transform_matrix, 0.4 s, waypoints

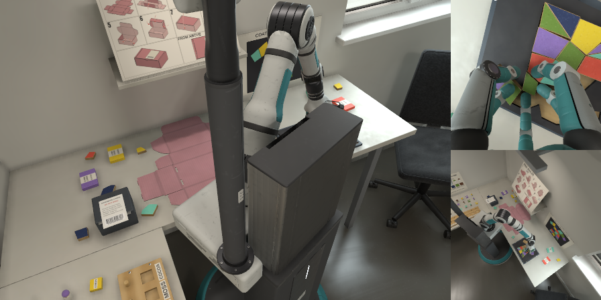R 160 -528 838, -21 -17 -96, 75 60 -27, 37, tips 0 -27 147, 26 -8 147, 16 22 147, -16 21 147, -25 -8 146. Base. Camera -348 437 1688, 56 -48 -68, -69 -72 -6
matrix: -0.628 0.750 -0.209 0.160 0.778 0.604 -0.170 -0.528 -0.001 -0.270 -0.963 0.838; gripper: 0.037; thumb: 0.000 -0.027 0.147; index: 0.026 -0.008 0.147; middle: 0.016 0.022 0.147; ring: -0.016 0.021 0.147; little: -0.025 -0.008 0.146
base: 0.000 0.000 0.000

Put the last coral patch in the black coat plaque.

matrix: -0.628 0.749 -0.210 0.163 0.778 0.604 -0.171 -0.526 -0.001 -0.271 -0.963 0.838; index: 0.026 -0.009 0.147; ring: -0.015 0.021 0.147
